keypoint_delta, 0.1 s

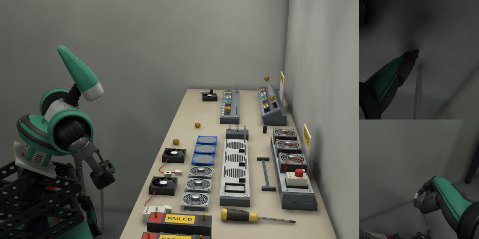R -464 1089 2387, -58 64 50, 65 -1 76, 4, tips 16 34 124, 16 60 125, 7 45 63, -10 43 56, -22 42 51. L -491 1415 2400, 59 46 67, 29 -89 35, 29, tips 55 -104 74, 27 -143 97, 4 -153 103, -17 -142 101, -40 -123 85. Base. Camera 1509, 0 31 95, 100 1 0

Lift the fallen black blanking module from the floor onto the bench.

R500500498503501505497501498t503524490i505475489m500500500r500499500l500500500 L498501500502500497505493501t500500500i500500500m500500499r500497495l500500500 B500500500
